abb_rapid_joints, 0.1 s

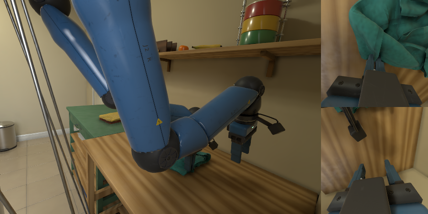R joints 10 12 107 2 -107 -99, 528 -286 162, 21 0 -98, 98 0 21, 56. L joints -38 30 56 0 -86 129, 496 -112 27, 1 0 -100, 100 1 1, 8. Torso joints 739. Base. Camera 6 -446 397, 65 73 -21, 75 -65 8
T_ROB_R: MoveAbsJ [9.9,12.1,107.3,2.0,-107.5,-99.1], vmax, fine, tool0;
T_ROB_R: g_MoveTo 55.8;
T_ROB_L: MoveAbsJ [-38.3,30.1,56.2,-0.2,-85.9,128.9], vmax, fine, tool0;
T_ROB_L: g_MoveTo 8.3;
Set_torso [739.4];
Set_base [0.0,0.0,0.0];

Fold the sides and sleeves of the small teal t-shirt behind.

T_ROB_R: MoveAbsJ [9.9,12.1,107.4,2.0,-107.5,-99.1], vmax, fine, tool0;
T_ROB_L: MoveAbsJ [-38.3,28.7,61.2,0.3,-89.4,127.9], vmax, fine, tool0;
T_ROB_L: g_MoveTo 3.3;
Set_base [-0.1,0.0,0.0];
